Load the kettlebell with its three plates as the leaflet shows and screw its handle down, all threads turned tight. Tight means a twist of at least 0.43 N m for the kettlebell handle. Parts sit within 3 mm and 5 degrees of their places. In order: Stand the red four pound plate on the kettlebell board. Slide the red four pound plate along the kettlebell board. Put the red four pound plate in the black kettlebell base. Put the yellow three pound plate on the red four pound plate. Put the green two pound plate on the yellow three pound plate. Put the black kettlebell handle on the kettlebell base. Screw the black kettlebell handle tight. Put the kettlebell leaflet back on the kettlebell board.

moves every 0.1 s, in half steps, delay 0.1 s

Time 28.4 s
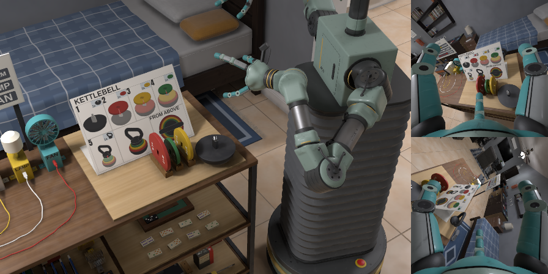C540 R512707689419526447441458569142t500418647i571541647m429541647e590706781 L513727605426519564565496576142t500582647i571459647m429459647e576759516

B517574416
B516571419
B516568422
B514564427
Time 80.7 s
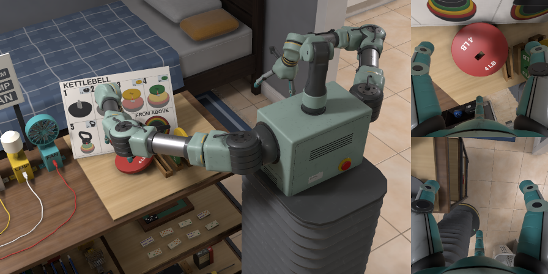C540 R559783662481593532598516510142t500416646i572542646m427542646e639736658 L417814620516599504575485564142t500590642i578455642m422455642e433749551

L506524499502500502500
L508534501
L510544501
L510546501502498500500
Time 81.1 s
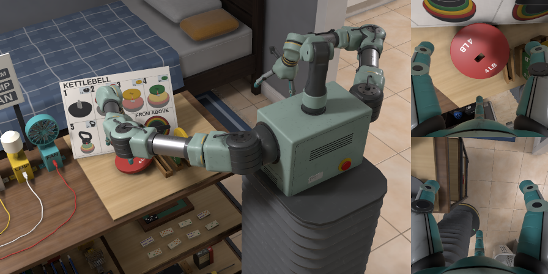C540 R559783662481593532598516510142t500416646i572542646m427542646e639736658 L418817620515599505575485564142t500590642i578455642m422455642e433751551

L510544501
L508540499
L508534499
L508530499
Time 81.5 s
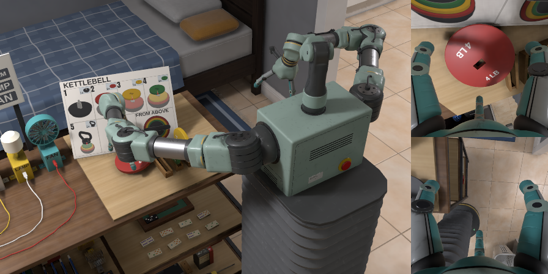C540 R559783662481593532598516510142t500416646i572542646m427542646e639736658 L419825621515599506575485565142t500590642i578455642m422455642e434755551

L506526499
L506524499
L506518499
L506512499
